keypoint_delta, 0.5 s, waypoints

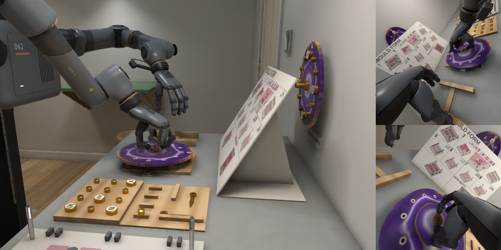R -90 282 825, 0 100 -2, 100 0 -5, 15, tips 16 24 108, 26 66 109, 6 45 63, -14 43 57. L -71 212 1061, -1 100 0, -68 0 74, 82, tips 17 3 124, 28 -96 124, 6 -96 125, -17 -96 121. Base. Camera 313, 0 25 97, 100 0 0

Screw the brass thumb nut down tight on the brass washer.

R502500504524499474482499532t501501500i500501500m500499510r500498509 L500500500t500499500i500500500m500500500r500500500 B500500500
